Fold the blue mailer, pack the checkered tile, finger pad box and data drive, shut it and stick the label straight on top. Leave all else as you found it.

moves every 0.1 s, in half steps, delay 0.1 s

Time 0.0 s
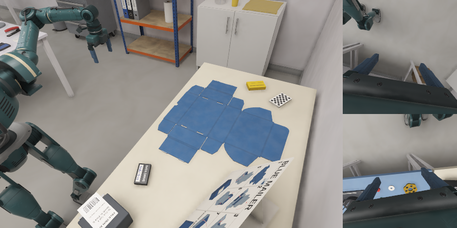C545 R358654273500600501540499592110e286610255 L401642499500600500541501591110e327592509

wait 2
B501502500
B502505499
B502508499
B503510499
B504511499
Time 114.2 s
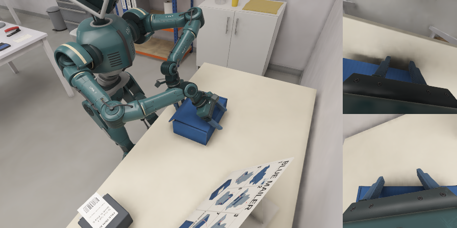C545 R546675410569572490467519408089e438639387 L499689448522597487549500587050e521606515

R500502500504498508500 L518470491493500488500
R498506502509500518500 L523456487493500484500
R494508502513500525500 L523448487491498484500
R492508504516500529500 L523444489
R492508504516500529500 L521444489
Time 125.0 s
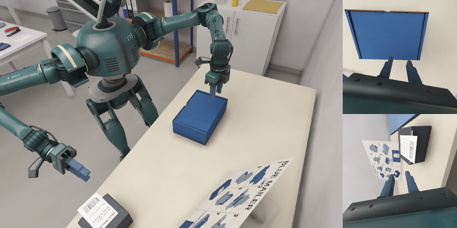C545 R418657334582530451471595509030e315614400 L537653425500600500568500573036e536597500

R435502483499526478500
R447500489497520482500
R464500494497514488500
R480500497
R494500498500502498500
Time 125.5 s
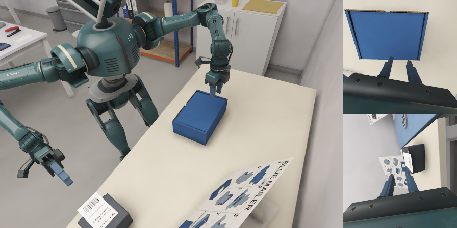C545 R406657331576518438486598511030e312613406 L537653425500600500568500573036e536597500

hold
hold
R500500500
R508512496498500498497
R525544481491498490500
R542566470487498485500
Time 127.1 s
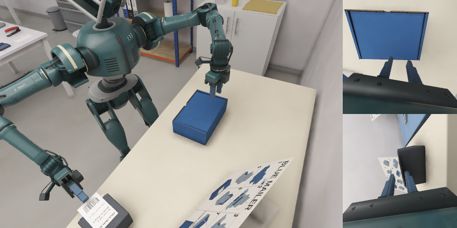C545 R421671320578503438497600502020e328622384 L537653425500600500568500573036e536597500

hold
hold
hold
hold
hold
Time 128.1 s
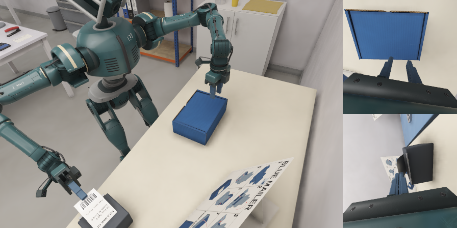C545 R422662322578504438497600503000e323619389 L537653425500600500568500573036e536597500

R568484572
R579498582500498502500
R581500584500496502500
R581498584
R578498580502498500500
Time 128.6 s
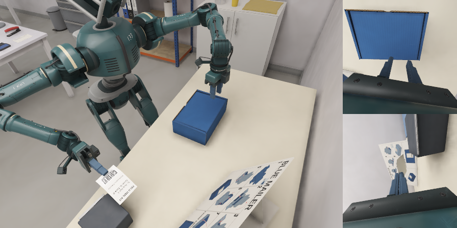C545 R440658342579506440495600503000e331623382 L537653425500600500568500573036e536597500

R581500582502496502500e571524450
R579500582e583520447
R579496584500498502500
R579498584502498502500
R579500584502496502500
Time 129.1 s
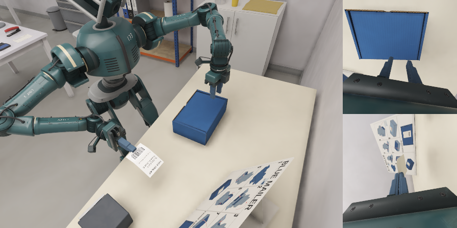C545 R461658364581508441493600504000e354630369 L537653425500600500568500573036e536597500

R577500584e623530471
R575498586500498500500
R575496586500496502500
R573498586502496502500e625530509
R571498590502496502500e629526521
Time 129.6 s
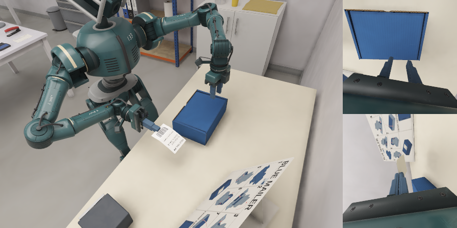C545 R482657387582510444491600505000e388639366 L537653425500600500568500573036e536597500

R569498590502496502500e622528533
R569498592502496502500e617528544 L500500504500498500500
R567498591502496502500e607524550 L499500518500490500500
R569498590502496502500e601518557 L498500532500480500500
R567498587502496502500e591514561 L500500538498476500500
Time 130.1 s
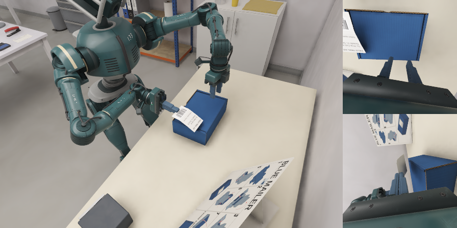C545 R500657411584513447489599507000e419645378 L537653428500600500564500577036e537596504

R558498579500496502500e575512560 L500500536498478500500
R537500552e546506540 L499500524500486500500
R515500523 L499500510
R504500504 L498500502
hold
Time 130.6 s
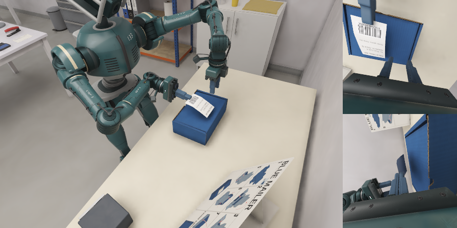C545 R511657426584514448488599507000e431647387 L537653434500600500553500585036e538596510

R500498500
hold
hold
hold
R498516498 L484506469500498500500
R498530498502498500500 L468512436
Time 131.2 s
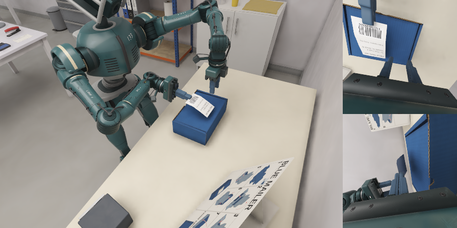C545 R511657426585514448488599507000e430647387 L537653434500600500553500585036e537596507

R496538496 L464516420
R496538496 L466518424500498500500
R496536498 L471530441e481508439
R496534498500498502500 L480540457
R498522498 L489548477
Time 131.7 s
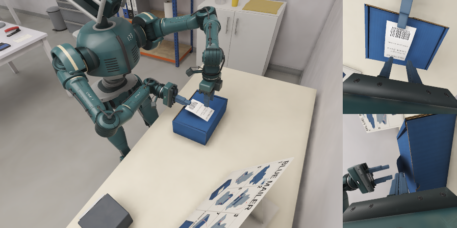C545 R510667425585514449488599508000e427652387 L528659415500600500552500585036e532599489

L496552492
L500554500
L502550502
L500530500
hold
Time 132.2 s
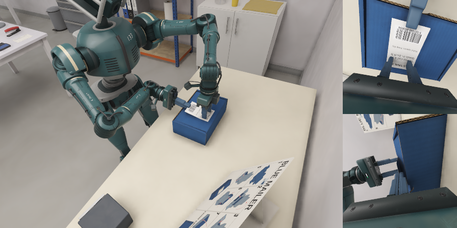C545 R510668425585515450487599508000e427652387 L527671413500600500552500585036e533604488

hold
R500500502500500500512
hold
hold
hold
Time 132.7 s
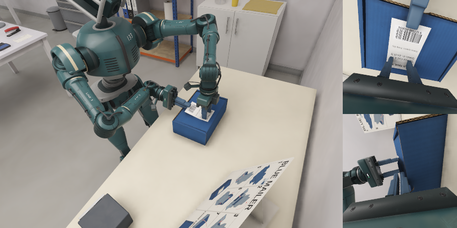C545 R510668425585514450488599508012e427652387 L527671413501600499552500585036e533604488

R488504509
R467502520
R452494507e487498489 L496502502
R454480464e464480460 L490482507
R458472432500500500504e441468441 L475474515
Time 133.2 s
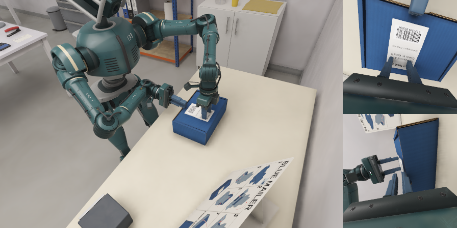C545 R503667426586515450487599508012e423651383 L526671414500600500552500585036e533603488

R462466422e431462440 L457484526e503478520
R468466418500502500510e427458444 L457508526
R473470417e423456448 L479528513
R479470415500500500509e420456456 L494528502
R481470415e418458464 L500516500
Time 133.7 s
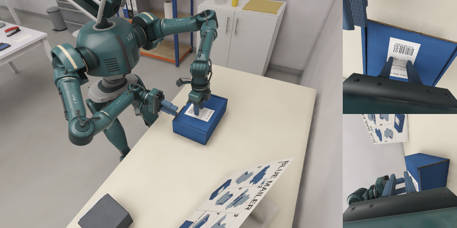C545 R494658404585515450487599508027e403640369 L519672418500600500552500585036e534602491

R483470415500500500509e420458472 L496498502
R483470413e421456478 L490478507
R486476433 L477472513
R492488470 L455486526
L457510526
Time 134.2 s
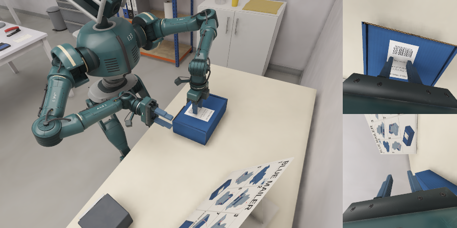C545 R490651384585515450487599508041e386631364 L515668421500600500552500585036e534599493

L479528513
L496530502
hold
L502486504
L505450512
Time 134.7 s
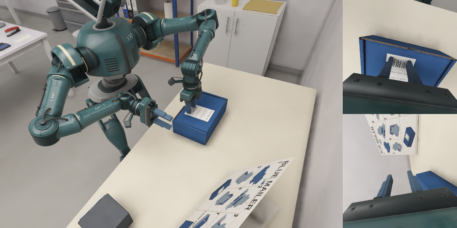C545 R490651385585515450487599507041e386631364 L511672424500600500552500585036e535600494

L509424526e502462538
L517424547e505462556
R500500500 L524438565e510474572
L528450575e510486582
L528460577e509494584
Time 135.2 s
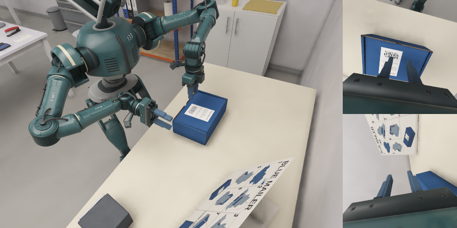C545 R490651384585515450487599508041e386631364 L515654435500600500552500585036e536593510

L526462577e504498582
L521470559e501498562
L512484531
L505494510
hold
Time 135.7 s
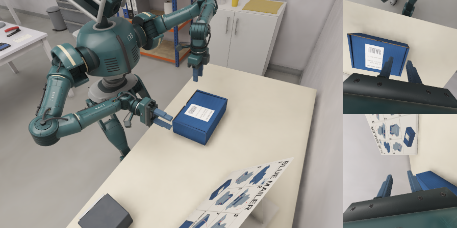C545 R490651384585515450487599507041e386631364 L520647450500600500552500585036e537593523

hold
hold
hold
hold
hold
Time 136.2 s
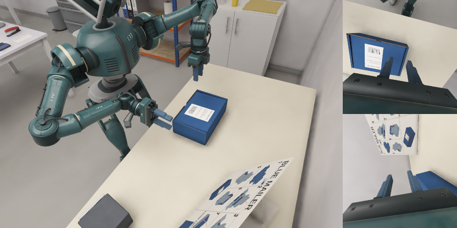C545 R490651384585515450487599508041e386631364 L520647450500600500552500585036e537593523

hold
hold
hold
hold
hold
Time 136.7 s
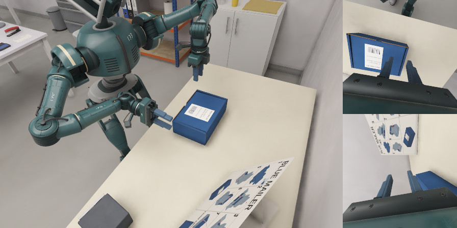C545 R490651384585515450487599508041e386631364 L520647450500600500552500585036e537593523

done
